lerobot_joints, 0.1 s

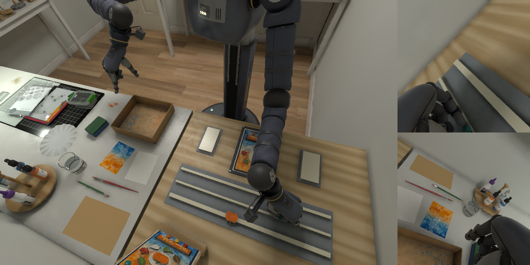R joints 78 53 -80 129 49 -86 75, 481 -167 242, 0 0 -100, 100 0 0, 65, tips 15 -8 124, 15 99 126, 6 44 74, -10 40 66, -21 39 59. L joints 24 20 9 70 -23 -90 77, 519 538 11, -1 2 -100, 8 -100 -2, 2, tips 18 -34 106, 18 -58 107, 6 -43 71, -10 -40 63, -21 -40 57. Torso joints 718. Base. Camera 726 445 705, -39 -41 -83, -60 79 -11
{"right_j1.pos": 77.8, "right_j2.pos": 52.9, "right_j3.pos": -79.7, "right_j4.pos": 129.4, "right_j5.pos": 49.1, "right_j6.pos": -85.5, "right_j7.pos": 75.3, "right_grip.pos": 67, "right_thumb_x.pos": 15.1, "right_thumb_y.pos": -8.3, "right_thumb_z.pos": 124.2, "right_index_x.pos": 15.0, "right_index_y.pos": 99.0, "right_index_z.pos": 125.8, "right_middle_x.pos": 5.9, "right_middle_y.pos": 43.5, "right_middle_z.pos": 74.0, "right_ring_x.pos": -9.8, "right_ring_y.pos": 40.3, "right_ring_z.pos": 65.8, "right_little_x.pos": -21.1, "right_little_y.pos": 38.7, "right_little_z.pos": 59.4, "left_j1.pos": 24.5, "left_j2.pos": 20.3, "left_j3.pos": 9.0, "left_j4.pos": 69.6, "left_j5.pos": -23.2, "left_j6.pos": -89.7, "left_j7.pos": 76.6, "left_grip.pos": 2, "left_thumb_x.pos": 17.7, "left_thumb_y.pos": -33.7, "left_thumb_z.pos": 105.8, "left_index_x.pos": 18.4, "left_index_y.pos": -57.7, "left_index_z.pos": 107.5, "left_middle_x.pos": 6.4, "left_middle_y.pos": -43.2, "left_middle_z.pos": 70.8, "left_ring_x.pos": -9.6, "left_ring_y.pos": -40.1, "left_ring_z.pos": 62.7, "left_little_x.pos": -21.3, "left_little_y.pos": -39.6, "left_little_z.pos": 56.6, "t1.pos": 717.6, "forward.pos": 0.0, "left.pos": 0.0, "turn_left.pos": 0.0}

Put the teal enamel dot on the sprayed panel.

{"right_j1.pos": 77.8, "right_j2.pos": 52.9, "right_j3.pos": -79.6, "right_j4.pos": 129.5, "right_j5.pos": 49.1, "right_j6.pos": -85.5, "right_j7.pos": 75.3, "right_grip.pos": 67, "right_thumb_x.pos": 14.9, "right_thumb_y.pos": -7.5, "right_thumb_z.pos": 124.5, "right_index_x.pos": 14.7, "right_index_y.pos": 102.7, "right_index_z.pos": 124.4, "right_middle_x.pos": 5.9, "right_middle_y.pos": 43.5, "right_middle_z.pos": 74.1, "right_ring_x.pos": -9.9, "right_ring_y.pos": 40.4, "right_ring_z.pos": 65.2, "right_little_x.pos": -20.9, "right_little_y.pos": 38.8, "right_little_z.pos": 59.5, "left_j1.pos": 23.0, "left_j2.pos": 19.7, "left_j3.pos": 8.6, "left_j4.pos": 74.4, "left_j5.pos": -23.3, "left_j6.pos": -93.1, "left_j7.pos": 76.2, "left_grip.pos": 0, "left_thumb_x.pos": 17.7, "left_thumb_y.pos": -36.6, "left_thumb_z.pos": 104.5, "left_index_x.pos": 18.9, "left_index_y.pos": -54.2, "left_index_z.pos": 106.2, "left_middle_x.pos": 6.4, "left_middle_y.pos": -43.2, "left_middle_z.pos": 68.4, "left_ring_x.pos": -9.6, "left_ring_y.pos": -40.1, "left_ring_z.pos": 60.3, "left_little_x.pos": -20.7, "left_little_y.pos": -40.2, "left_little_z.pos": 55.0, "t1.pos": 717.3, "forward.pos": 0.0, "left.pos": 0.0, "turn_left.pos": 0.0}
